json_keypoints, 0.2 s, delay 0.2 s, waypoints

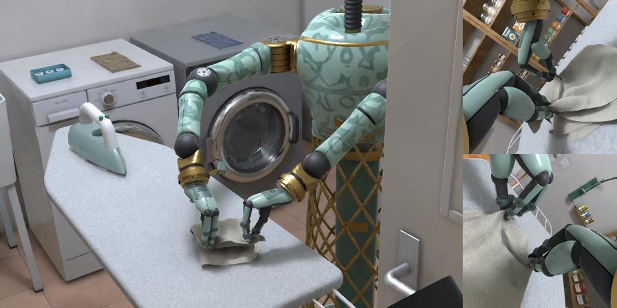R 571 -212 923, 24 1 -97, 75 63 19, 0, tips 12 35 104, 19 44 106, 4 34 103. L 539 -135 925, 40 -25 -88, -60 65 -46, 0, tips 12 -30 106, 18 -39 104, 3 -39 106. Camera 1613 223 1642, -85 -30 -42, -31 95 -6
{"right": {"points": [542.0, -213.3, 1039.5, 563.0, -218.6, 921.1, 578.1, -206.0, 924.9], "thumb": [12.1, 35.3, 103.9], "index": [18.8, 43.6, 106.0], "middle": [3.8, 33.8, 102.6]}, "left": {"points": [491.9, -104.8, 1030.9, 533.5, -128.6, 920.4, 545.5, -141.7, 929.6], "thumb": [11.9, -29.7, 105.7], "index": [18.0, -38.9, 104.4], "middle": [3.4, -38.6, 105.5]}}

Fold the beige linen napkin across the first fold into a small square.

{"right": {"points": [551.3, -213.6, 1027.5, 572.2, -219.0, 909.0, 587.3, -206.4, 912.8], "thumb": [17.2, 65.3, 86.4], "index": [14.4, 17.6, 91.5], "middle": [4.8, 28.3, 98.8]}, "left": {"points": [511.1, -105.5, 1022.9, 555.2, -132.6, 914.2, 566.4, -146.1, 923.9], "thumb": [17.1, -66.6, 86.3], "index": [14.1, -17.9, 91.8], "middle": [4.4, -26.6, 98.2]}}
